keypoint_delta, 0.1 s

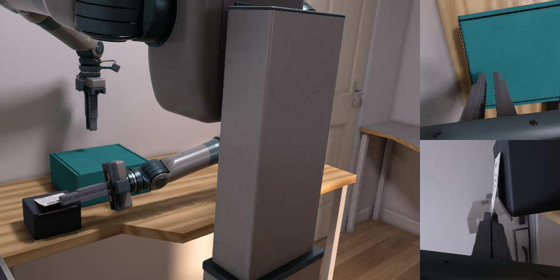R -337 443 935, -79 7 -61, 23 96 -18, 0. L -376 349 1314, 0 100 0, 63 0 -78, 14. Base. Camera 547, 2 27 96, 100 -6 0

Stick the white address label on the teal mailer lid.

R500496500500506500498497502 L500500500 B500500500
